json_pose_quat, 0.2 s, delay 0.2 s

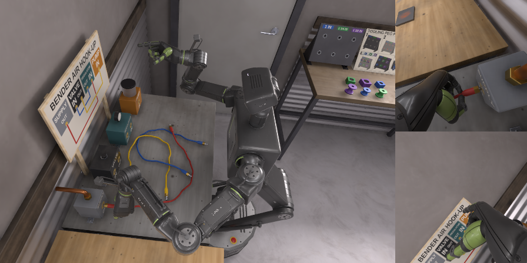R 491 -165 1351, 74 67 5, 66 -74 11, 72, tips 15 -12 123, 15 105 124, 6 44 74, -10 40 66, -22 39 60. L 549 303 917, 34 -32 -89, 12 -92 37, 0, tips 18 -37 106, 19 -55 108, 6 -46 62, -10 -43 56, -22 -42 51. Base. Camera 277 686 1911, -2 -64 -76, -99 -7 9
{"right": {"position": [0.491, -0.165, 1.351], "rotation": [0.223, -0.629, -0.282, -0.690], "gripper": 0.072, "thumb": [0.015, -0.012, 0.123], "index": [0.015, 0.105, 0.124], "middle": [0.006, 0.044, 0.074], "ring": [-0.010, 0.040, 0.066], "little": [-0.022, 0.039, 0.060]}, "left": {"position": [0.549, 0.303, 0.917], "rotation": [0.178, 0.967, 0.089, 0.160], "gripper": 0.000, "thumb": [0.018, -0.037, 0.106], "index": [0.019, -0.055, 0.108], "middle": [0.006, -0.046, 0.062], "ring": [-0.010, -0.043, 0.056], "little": [-0.022, -0.042, 0.051]}, "base": [0.000, 0.000, 0.000]}

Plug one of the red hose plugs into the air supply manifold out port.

{"right": {"position": [0.490, -0.165, 1.352], "gripper": 0.071, "index": [0.016, 0.106, 0.124], "ring": [-0.010, 0.040, 0.067], "little": [-0.021, 0.039, 0.060]}, "left": {"position": [0.562, 0.303, 0.919], "rotation": [0.179, 0.968, 0.087, 0.152], "thumb": [0.022, -0.063, 0.087], "index": [0.025, -0.029, 0.088], "ring": [-0.011, -0.044, 0.055], "little": [-0.021, -0.042, 0.051]}}
